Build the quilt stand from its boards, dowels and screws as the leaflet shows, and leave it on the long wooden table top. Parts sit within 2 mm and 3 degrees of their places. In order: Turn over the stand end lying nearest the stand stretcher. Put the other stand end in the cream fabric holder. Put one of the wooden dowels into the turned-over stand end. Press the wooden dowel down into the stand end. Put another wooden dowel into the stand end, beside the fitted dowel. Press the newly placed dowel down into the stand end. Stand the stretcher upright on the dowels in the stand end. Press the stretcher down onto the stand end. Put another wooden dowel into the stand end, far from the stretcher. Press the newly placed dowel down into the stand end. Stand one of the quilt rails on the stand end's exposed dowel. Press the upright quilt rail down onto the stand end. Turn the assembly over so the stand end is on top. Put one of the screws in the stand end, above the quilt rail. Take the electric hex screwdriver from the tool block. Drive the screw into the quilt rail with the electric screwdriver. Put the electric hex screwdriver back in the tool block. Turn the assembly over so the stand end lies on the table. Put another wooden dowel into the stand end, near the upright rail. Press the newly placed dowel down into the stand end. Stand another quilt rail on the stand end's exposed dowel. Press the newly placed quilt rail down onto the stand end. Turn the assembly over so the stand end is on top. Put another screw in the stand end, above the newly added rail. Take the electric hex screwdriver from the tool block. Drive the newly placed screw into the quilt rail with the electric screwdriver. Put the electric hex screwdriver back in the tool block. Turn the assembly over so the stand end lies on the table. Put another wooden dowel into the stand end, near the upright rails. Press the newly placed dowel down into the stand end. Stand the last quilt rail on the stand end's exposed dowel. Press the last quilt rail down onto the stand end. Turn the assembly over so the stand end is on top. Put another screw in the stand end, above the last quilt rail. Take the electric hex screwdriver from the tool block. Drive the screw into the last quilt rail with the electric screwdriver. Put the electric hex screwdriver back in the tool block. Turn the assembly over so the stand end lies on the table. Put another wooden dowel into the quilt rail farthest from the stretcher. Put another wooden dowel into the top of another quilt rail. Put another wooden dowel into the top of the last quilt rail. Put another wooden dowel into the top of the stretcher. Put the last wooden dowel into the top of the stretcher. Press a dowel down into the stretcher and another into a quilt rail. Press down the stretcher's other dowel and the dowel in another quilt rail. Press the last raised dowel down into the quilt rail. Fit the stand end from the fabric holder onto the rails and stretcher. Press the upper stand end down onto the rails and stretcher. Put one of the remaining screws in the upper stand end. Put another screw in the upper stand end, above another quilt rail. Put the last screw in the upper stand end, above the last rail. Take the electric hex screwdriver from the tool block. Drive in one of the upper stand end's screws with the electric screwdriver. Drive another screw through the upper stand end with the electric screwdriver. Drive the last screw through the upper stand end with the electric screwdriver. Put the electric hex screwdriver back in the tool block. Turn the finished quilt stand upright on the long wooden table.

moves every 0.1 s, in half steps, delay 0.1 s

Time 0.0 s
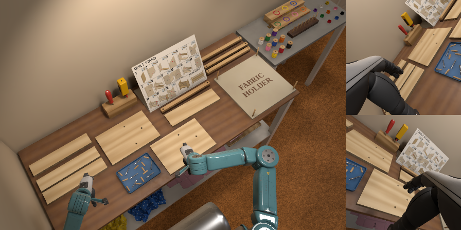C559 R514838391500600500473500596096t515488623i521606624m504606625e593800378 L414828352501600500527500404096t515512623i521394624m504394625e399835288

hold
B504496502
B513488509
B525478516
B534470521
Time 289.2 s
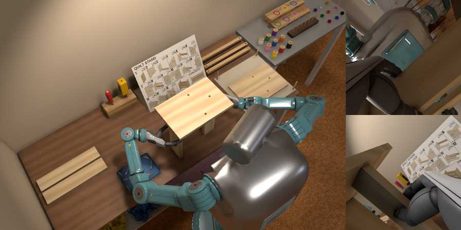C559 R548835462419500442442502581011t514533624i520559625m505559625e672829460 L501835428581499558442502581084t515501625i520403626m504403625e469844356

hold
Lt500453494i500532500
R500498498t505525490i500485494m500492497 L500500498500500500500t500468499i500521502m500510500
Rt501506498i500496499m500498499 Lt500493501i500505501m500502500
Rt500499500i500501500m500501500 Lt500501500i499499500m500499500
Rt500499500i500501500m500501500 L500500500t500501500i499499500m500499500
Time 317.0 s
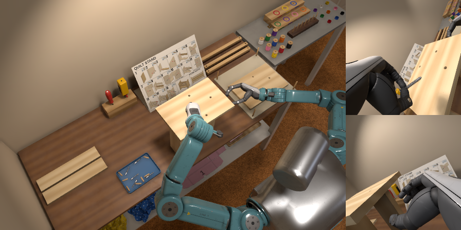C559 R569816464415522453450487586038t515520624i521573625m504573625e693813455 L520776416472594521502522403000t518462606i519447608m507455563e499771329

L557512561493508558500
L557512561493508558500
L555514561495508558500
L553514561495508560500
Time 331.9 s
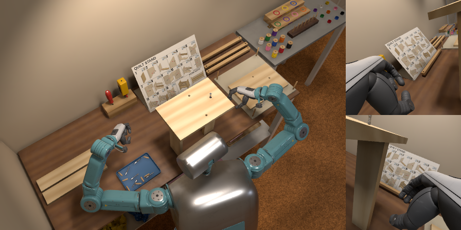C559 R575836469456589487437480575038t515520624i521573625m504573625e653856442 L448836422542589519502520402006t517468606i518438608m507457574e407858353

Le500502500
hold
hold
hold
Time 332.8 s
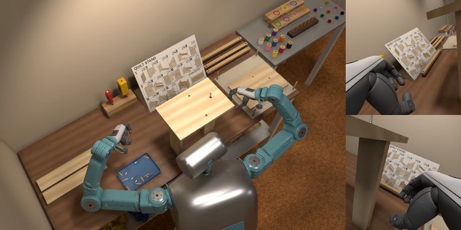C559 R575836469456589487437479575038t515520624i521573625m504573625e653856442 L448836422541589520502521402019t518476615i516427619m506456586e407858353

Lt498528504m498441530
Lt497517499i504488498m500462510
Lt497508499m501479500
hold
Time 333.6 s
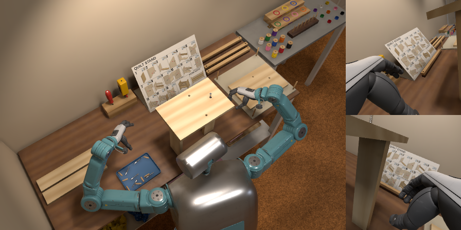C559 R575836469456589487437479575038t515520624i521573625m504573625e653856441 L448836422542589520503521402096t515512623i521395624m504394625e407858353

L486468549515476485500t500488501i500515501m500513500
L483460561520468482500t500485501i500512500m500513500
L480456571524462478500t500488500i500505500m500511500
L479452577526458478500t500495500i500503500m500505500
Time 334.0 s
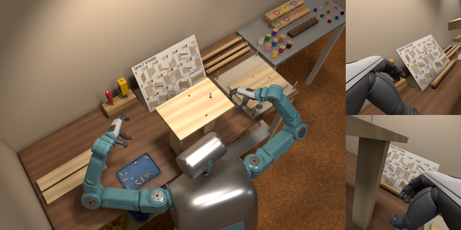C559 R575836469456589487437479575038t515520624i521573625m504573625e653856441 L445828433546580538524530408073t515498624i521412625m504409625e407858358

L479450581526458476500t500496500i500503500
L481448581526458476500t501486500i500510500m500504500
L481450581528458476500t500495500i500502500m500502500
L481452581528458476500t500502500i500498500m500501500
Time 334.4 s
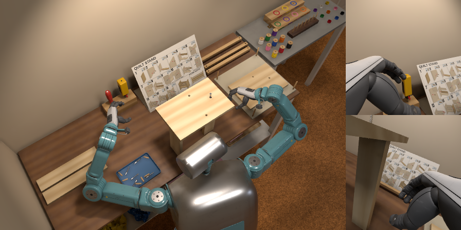C559 R575836469456589487437479575038t515520624i521573625m504573625e653856442 L441817451543563565555538426057t515487625i521418625m504414625e409856369

L481458581526458476500
L483470583526456476500
L483498583528456476500
L483526581526458478500
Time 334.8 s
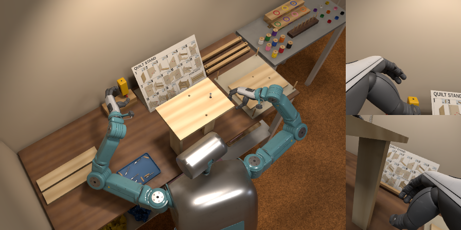C559 R575836469456589487437479575038t515520624i521573625m504573625e653856442 L436808469529543586581538455063t515492625i521414625m504414625e414856383

L486536571522464480500
L489530561520468482500
L491526555517472483500e516492527
L494526552515476487500e500440498
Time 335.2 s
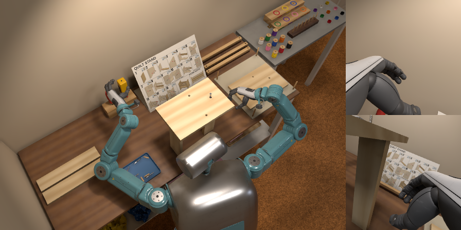C559 R575836469456589487437479575038t515520624i521573625m504573625e653856442 L433814484511526596594529482063t515492625i521414625m504414625e419860392

L490522545515476487500e496408482
L486522541515476487500e510406495
L486528547513476485500e527418514
L484536565518470481500e552434547
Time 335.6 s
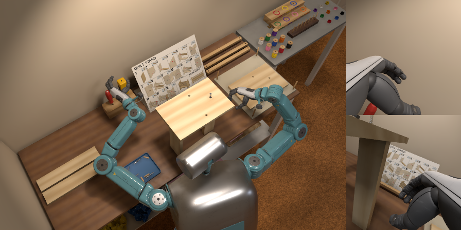C559 R575836469456589487437479575038t515520624i521573625m504573625e653856442 L431819494495515599598522501064t515492625i521414625m504414625e421842392

L484536575522464478500e576458577
L488532571522464480500e581486581
L491530559517470483500e578498573
L492524542511480487500e562500553
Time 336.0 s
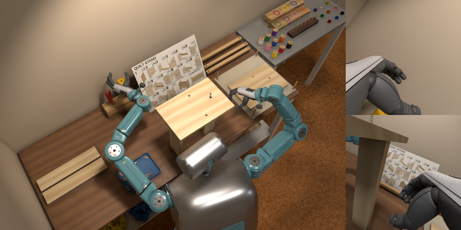C559 R575836469456589487437480575038t515520624i521573625m504573625e653856442 L426826510471502596596505529064t515492625i521414625m504414625e437836407

L498512526507488493500e541502532
L499508512502494496500e523500516
hold
hold
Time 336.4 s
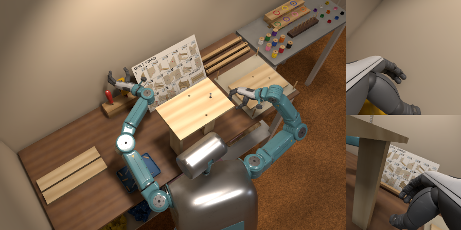C559 R575836469456589487437479575038t515520624i521573625m504573625e653856442 L425827513465500594594500535064t515492625i521414625m504414625e442836411

hold
hold
L504512502
L506524503500498500500e505506506
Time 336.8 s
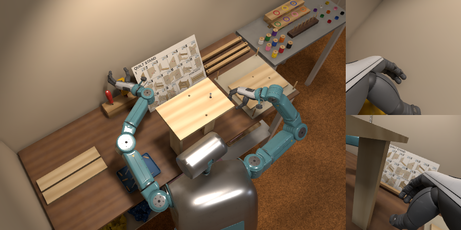C559 R575836469456589487437479575038t515520624i521573625m504573625e653856441 L426827513465500594594500535064t515492625i521414625m504414625e442837411

L504540502e504502502
L500550502e502502502
L500558500e502500500
L500566500e504502502
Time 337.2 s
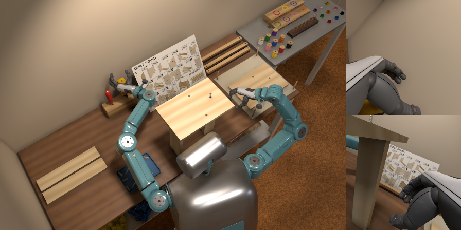C559 R575836469456589487437479575038t515520624i521573625m504573625e653856442 L426836513464500593593500536064t515492625i521414625m504414625e443837412

L500566500e510498505
L500566502e509508509
L497548508e509516511
L493532515
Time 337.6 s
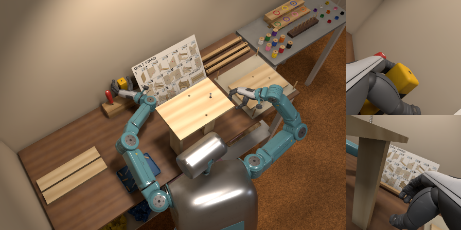C559 R575836469456589487437480575038t515520624i521573625m504573625e653856442 L426851514465500594594500535064t515492625i521414625m504414625e445839413

L492512517
L497506516
L497500510
hold
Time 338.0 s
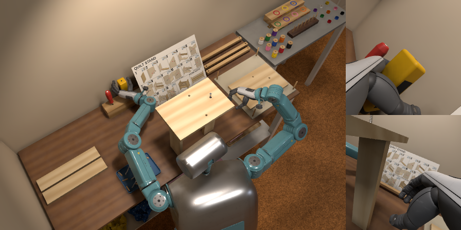C559 R575836469456589487437479575038t515520624i521573625m504573625e653856441 L425853517464500593593500536064t515492625i521414625m504414625e447841415

hold
hold
Lt500495500i500505500m500505500
hold
Li500505500m500505500
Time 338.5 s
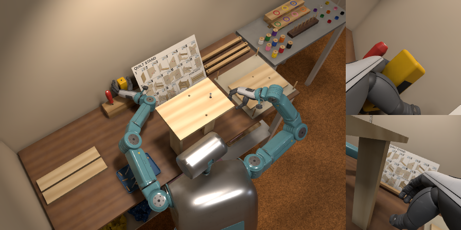C559 R575836469456589487437479575038t515520624i521573625m504573625e653856441 L425852517464500593593500536057t515489625i521418625m504417625e447841415

Lt500496500i500505500m500505500
Lt500496500i500505500m500505500
Lt500496500i500505500m500505500
Lt500496500i500505500m500505500
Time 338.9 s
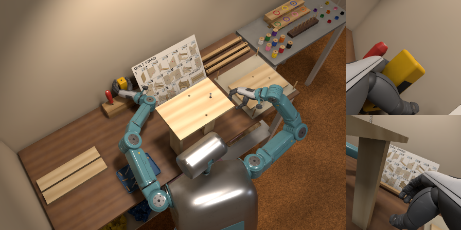C559 R575836469456589487437479575038t515520624i521573625m504573625e653856441 L425852517464500593593500536047t515485625i521423626m504423625e447841415

Lt500496500i500505500m500505500
Lt500501500i500505500m500505500
Li500505500m500505500
Li500505500m500505500
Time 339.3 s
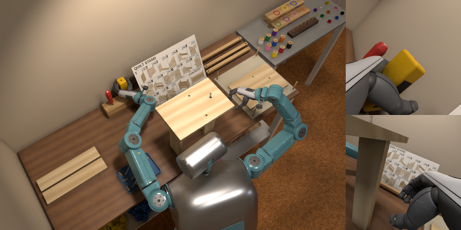C559 R575836469456589487437479575038t515520624i521573625m504573625e653856441 L425852517464500593593500536040t515484625i521430626m504429625e447841415

Li500506500m500505500
Li500506500m500505500
Li500506500m500505500
Li500506500m500505500
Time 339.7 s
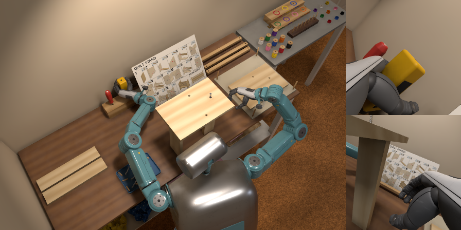C559 R575836469456589487437479575038t515520624i521573625m504573625e653856441 L425852517464500593593500536034t515485625i521436626m504436625e447841415

Li500500499m500505500
Li500499500m500505500
Lm500505500
Lm500505500
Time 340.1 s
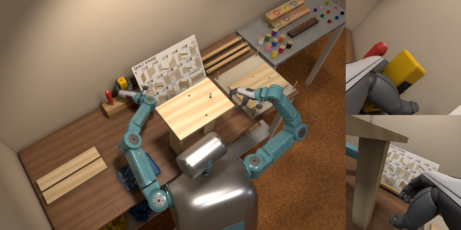C559 R575836469456589487437479575038t515520624i521573625m504573625e653856441 L425852517464500593593500536031t515485625i521437626m504443625e447841415

Lm500505500
Lm500505500
Lt500496500i500502500m500503500
Lt501479496i499512496m500504497
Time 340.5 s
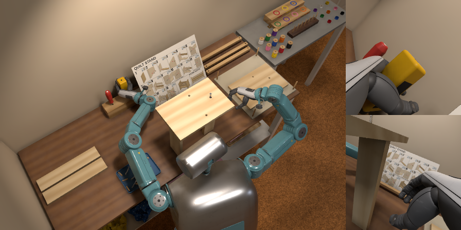C559 R575836469456589487437479575038t515520624i521573625m504573625e653856441 L425852517464500593593500536025t515483624i521437626m505448625e447841415

Lt503464490i499522491m500508495
Lt504458483i499527486m500511493
Lt503473488
Lt502480491i498523489m501508496
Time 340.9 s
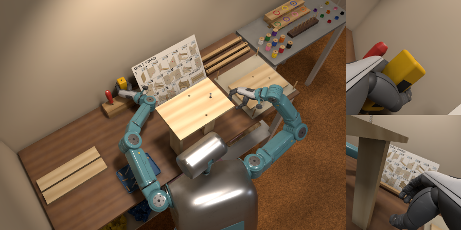C559 R575836469456589487437479575038t515520624i521573625m504573625e653856441 L425852517464500593593500536000t517459618i520449620m504456620e447841415

Lt502481492m501506498
Lt502480491
Lt501478490i498518492
hold
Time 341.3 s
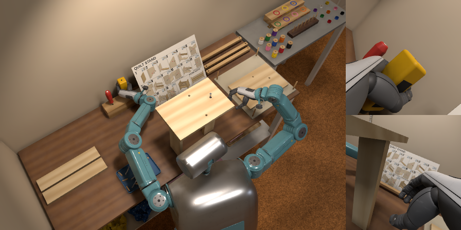C559 R575836469456589487437479575038t515520624i521573625m504573625e653856441 L425853517464500593593499536000t517462620i522448621m506458620e447841415

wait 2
L498498496504500500500m499506496
L497496494506500499500
L497492494
L500486498
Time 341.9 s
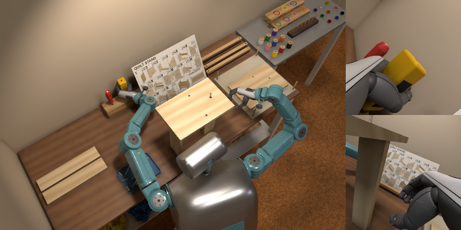C559 R575836469456589487437479575038t515520624i521573625m504573625e653856441 L425852516464498593593497536000t517462620i522448622m505458620e446841415

L500480498
L500478498
L500478500
L500476500t501477490i498518492m500506495
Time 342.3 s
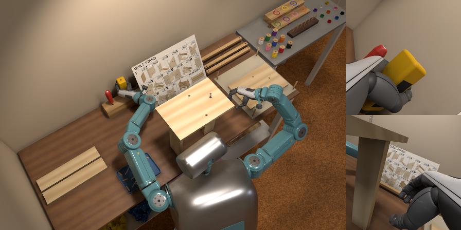C559 R575836469456589487437479575038t515520624i521573625m504573625e653856441 L425849516464497593593497536000t517462620i522448622m505458620e446839414

L500472500
L500470498498502500500
L502466498
L502466498
